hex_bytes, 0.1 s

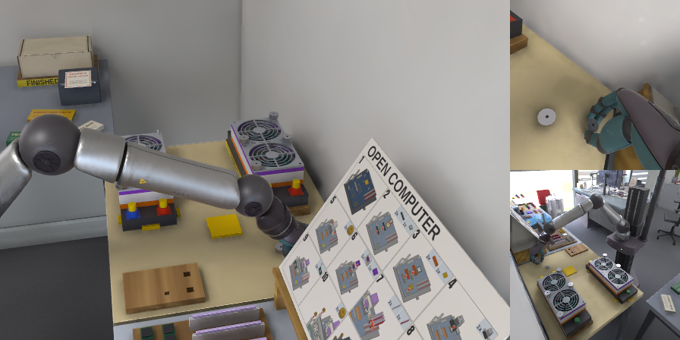R 116 831 924, 0 100 0, 98 0 21, 17, tips 15 31 124, 24 63 126, 6 64 126, -10 40 64, -21 39 58. Base. Camera 848, 1 54 84, 100 -2 0

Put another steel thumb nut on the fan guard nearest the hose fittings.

8008017B7800800800FAA8038118067FD7E07FB8007E37FF8007FF7F18078017E9800800800
